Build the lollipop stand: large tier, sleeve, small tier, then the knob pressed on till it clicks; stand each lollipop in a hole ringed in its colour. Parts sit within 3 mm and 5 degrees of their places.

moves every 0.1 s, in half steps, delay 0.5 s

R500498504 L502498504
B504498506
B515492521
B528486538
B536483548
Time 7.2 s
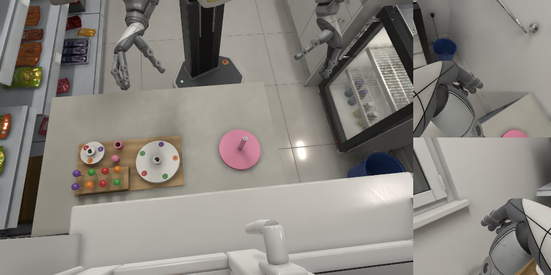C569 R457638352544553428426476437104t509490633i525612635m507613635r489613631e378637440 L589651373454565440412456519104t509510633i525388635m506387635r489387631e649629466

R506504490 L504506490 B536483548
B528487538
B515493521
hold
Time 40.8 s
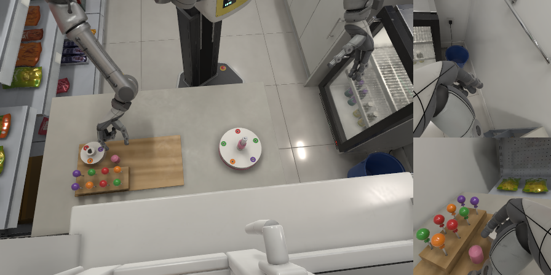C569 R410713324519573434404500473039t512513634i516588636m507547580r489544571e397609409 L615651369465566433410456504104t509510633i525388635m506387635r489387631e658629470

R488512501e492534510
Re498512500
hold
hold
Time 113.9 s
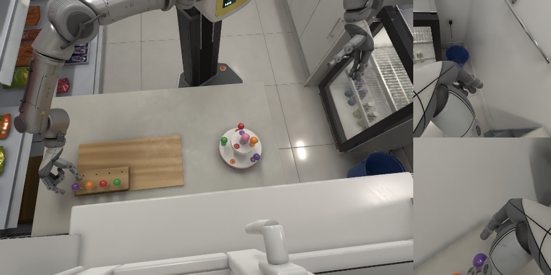C569 R382707285547571448426499433032t513518634i516584635m507547580r489543571e412616381 L615651369465566433410456504104t509510633i525388635m506387635r489387631e658629470

R500504504t501503500i500495500
Rt501504500i500495500
Ri500495500
Rt501504500i500495500
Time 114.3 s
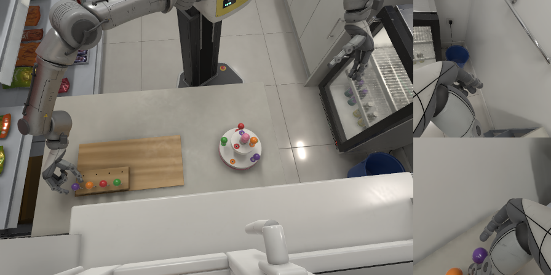C569 R383713285548571448426500433023t514524634i516579635m507547580r489543571e414620378 L615651369465566433410456504104t509510633i525388635m506387635r489387631e658629470

Rt501504500i500495500
Rt501504500i500495500
Rt500503499i500496499
R502484502t500508498i501491497m500500497r500501498
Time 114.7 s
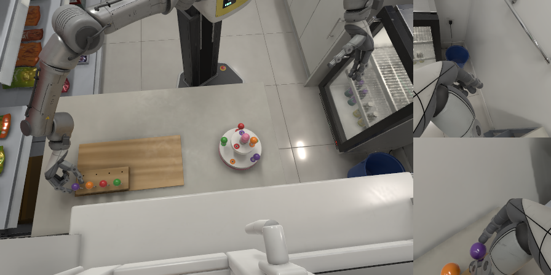C569 R383714285547571448426500433016t515528634i517573635m507547580r489543571e414621377 L615651369465566433410456504104t509510633i525388635m506387635r489387631e658629470

R502466502t501514496i502486495r500500497
R502446504t501514496m500500496r500500497
R502430506t501515496i502487496m500500497r500500497
R506418508t501515496m500500497r500500497e467458558
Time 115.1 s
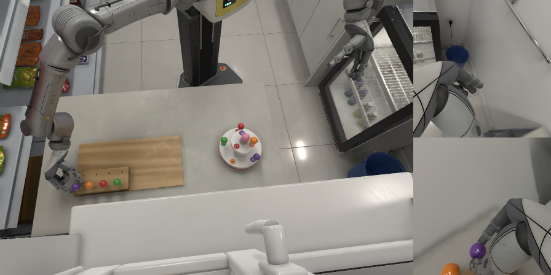C569 R383714285547571448426500433012t515530634i516569636m507547580r489543571e414621377 L615651369465566433410456504104t509510633i525388635m506387635r489387631e658629470

R512408509500500502500t501515496m500500497r500500497e477446557
R533412514500500504500t501515496m500500497r500501497e494436546
R571434518496498504500t501515496m500500497r500501497e504440536
R597466529t501514496m500500497r500501497
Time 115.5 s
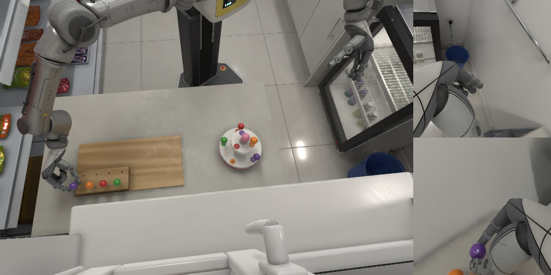C569 R383707285547571448426500433011t515531634i517568635m507548576r489544568e409614385 L615651369465566433410456504104t509510633i525388635m506387635r489387631e658629470

R602484533498500500500t501514496m500500497r500501497
R604494535t501514496m500500497
R604498537500498500500t501514496m500501497r500501499
R602498539t501514496
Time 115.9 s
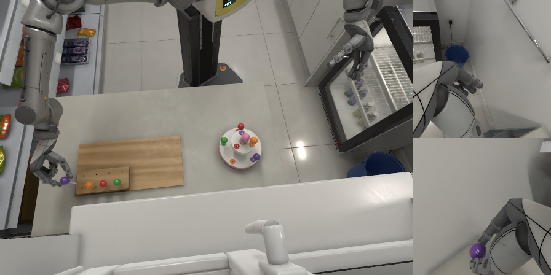C569 R388689287546571447425499433011t515531634i517568635m507548573r489544564e406601397 L614651369465566433410456504104t509510633i525388635m506387635r489387631e658629470

R602496537500498502500t500514496
R602496537t500514496r500501500
R602496537t500514496
R602496537500500500500t500514496
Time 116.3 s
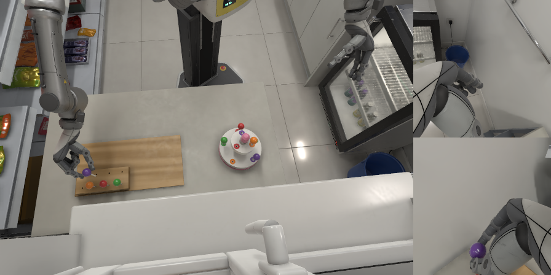C569 R410686294545571446425497434011t515531634i517568635m507548569r489546561e403598406 L615651369465566433410456504104t509510633i525388635m506387635r489387631e658629470

R600496537t500514496
R602494537498498502500t500514496
R602494535t500514496
R600496535t500514496
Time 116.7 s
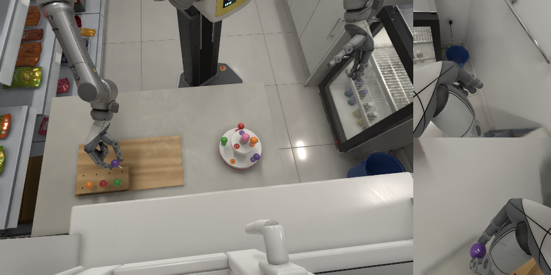C569 R432686302544572446425496434011t515531634i517568635m507549567r489547560e402599408 L615651369465566433410456504104t509510633i525388635m506387635r489387631e658629470

R600496537500500500500t500514496
R600494537t500514496
R600494537500500502500t500514496
R600496537t500514496
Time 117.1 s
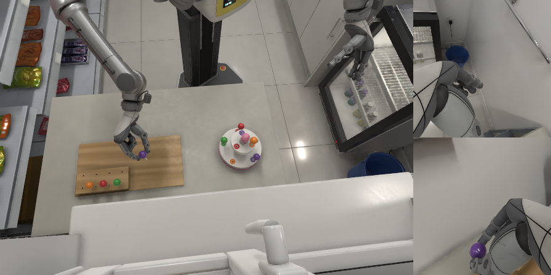C569 R454685309543572445425494434011t515531634i517568635m507549567r489547560e403601403 L615651369465566433410456504104t509510633i525388635m506387635r489387631e658629470

R602496537498500502500t500514496
R600496537t500514496
R600494535t500514496e587534412
R600494535t500514496e598530415
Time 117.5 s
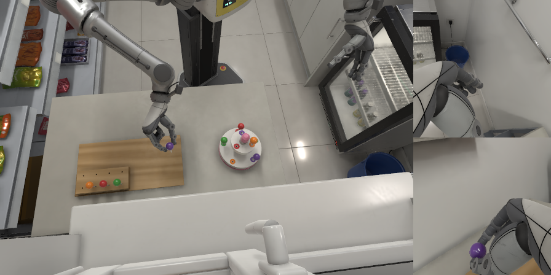C569 R476684317542572445425494434011t515531634i517568635m507549567r489547560e409606389 L615651369465566433410456504104t509510633i525388635m506387635r489387631e658629470

R602494537498500502500t500514496e610528417
R600496537t500514496e618530426
R600496537500500502500t500514496e621528436
R596496535500500502500t500514496i502486496e621524448
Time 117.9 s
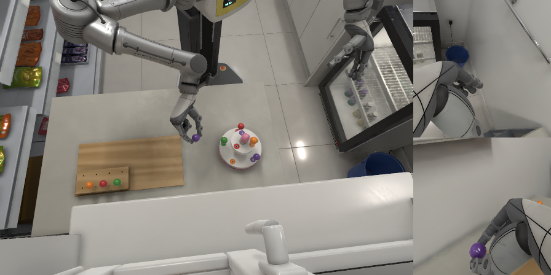C569 R498684324541572444425492434011t515531634i517568635m507549567r489547560e423613371 L615651369465566433410456504104t509510633i525388635m506387635r489387631e658629470

R590496535t500514496e626504464
R571502528t500514496e607486479
R543512518t500514497e573486490
R520514509500500500500t500514497e544494496
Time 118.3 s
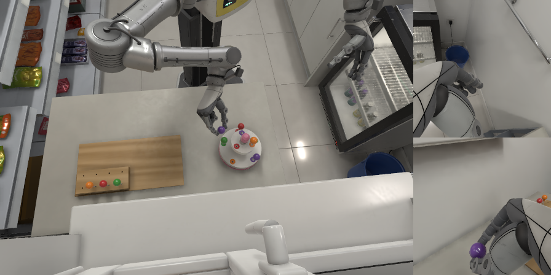C569 R520683332540572444425491435011t515531634i517568635m507549567r489547560e448619355 L615651369465566433410456504104t509510633i525388635m506387635r489387631e658629470

R504508504t500514497
Rt500514496
Rt500514496
Rt499514496
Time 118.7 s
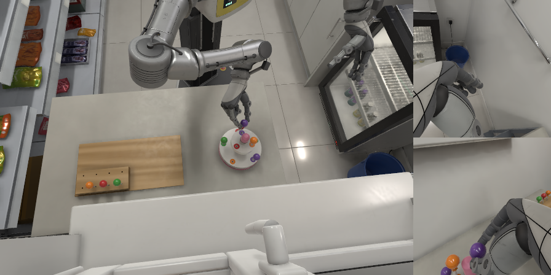C569 R538683338539572443425490435011t515531634i516568635m507549567r489547560e470618349 L615651369465566433410456504104t509510633i525388635m506387635r489387631e658629470

R500504502t499514496e508500500
R498516502498500500500t499514496e516496499
R496522502t499514496e520496499
R498522502t499514496e518498499
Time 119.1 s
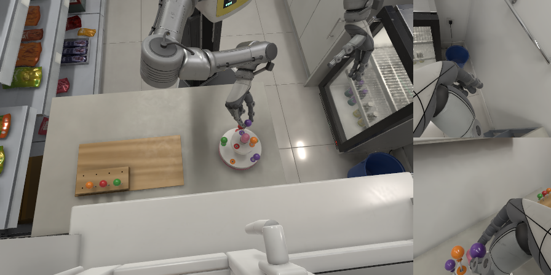C569 R539685338539573443425490435011t515531634i516568635m507549567r489547560e472618349 L615651369465566433410456504104t509510633i525388635m506387635r489387631e658629470

R498514504500500500500t499514496e512500499
R498504504t499514496
Rt499514496
Rt499514496
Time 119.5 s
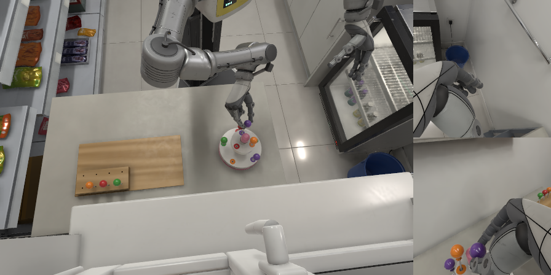C569 R539688338539572443425489435011t515531634i516568635m507549567r489547560e474617349 L615651369465566433410456504104t509510633i525388635m506387635r489387631e658629470

Rt499514496
Rt499514496
R500502502t499514496
R500508502t499514496e514498501
